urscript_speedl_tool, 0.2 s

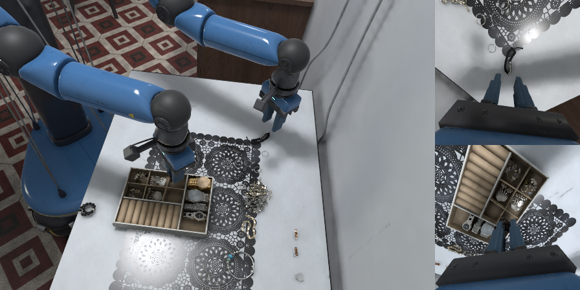R -59 684 403, 0 100 0, -57 0 82, 15. L 191 688 578, 0 100 0, -59 0 81, 30. Camera 745, 5 81 58, 100 -6 0

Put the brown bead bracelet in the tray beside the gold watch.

speedl(in_tool([-0.005, 0.000, 0.017, 0.00, 0.00, 0.00]), a=5) # right
rq_move(227) # right
speedl(in_tool([0.000, 0.000, 0.000, 0.00, 0.00, 0.00]), a=5) # left
rq_move(174) # left
